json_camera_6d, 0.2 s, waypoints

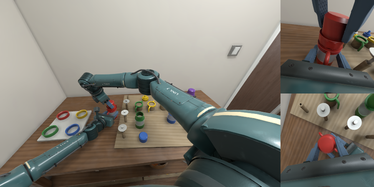R -195 69 602, 29 64 71, 61 45 -65, 49. L -192 130 646, 23 -27 94, 97 14 -19, 56. Base. Head -35 34. Camera 1333, 0 -83 -56
{"right": {"position": [-0.195, 0.069, 0.602], "rotation": [0.733, -0.630, 0.258, 0.614, 0.447, -0.650], "gripper": 0.049}, "left": {"position": [-0.192, 0.130, 0.646], "rotation": [0.077, -0.952, -0.297, 0.971, 0.139, -0.193], "gripper": 0.056}, "base": [0.000, 0.000, 0.000], "head": [-0.607, 0.592]}

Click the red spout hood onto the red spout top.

{"right": {"position": [-0.195, 0.071, 0.602], "rotation": [0.733, -0.627, 0.264, 0.614, 0.441, -0.654], "gripper": 0.072}, "left": {"position": [-0.192, 0.130, 0.647], "rotation": [0.078, -0.952, -0.295, 0.971, 0.139, -0.193], "gripper": 0.047}, "base": [0.000, 0.000, 0.000], "head": [-0.606, 0.592]}
